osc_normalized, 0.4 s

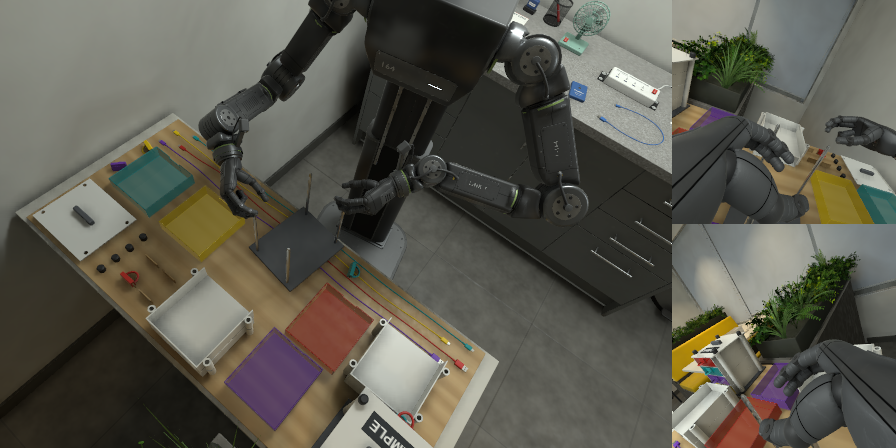R 508 -178 252, 3 90 -43, 100 -4 0, 32, tips 13 17 105, 20 61 105, 5 62 105, -9 33 55, -18 33 50. L 384 -29 254, 9 -90 -42, -99 -10 0, 32, tips 13 -17 105, 20 -62 105, 5 -62 105, -8 -34 56, -18 -33 50. Base. Camera 914 95 1010, -51 -12 -85, -43 89 14

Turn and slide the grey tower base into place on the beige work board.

[0.011, 0.007, -0.137, 0.000, 0.000, 0.000, 0.22, 0.000, 0.000, 0.000, 0.000, 0.000, 0.000, 0.000, 0.000, 0.000, 0.000, 0.000, 0.000, 0.000, 0.000, 0.000, 0.013, 0.005, -0.140, 0.000, 0.000, 0.000, 0.21, 0.000, 0.000, 0.000, 0.000, 0.000, 0.000, 0.000, 0.000, 0.000, 0.000, 0.000, 0.000, 0.000, 0.000, 0.000, 0.000, 0.000, 0.000]
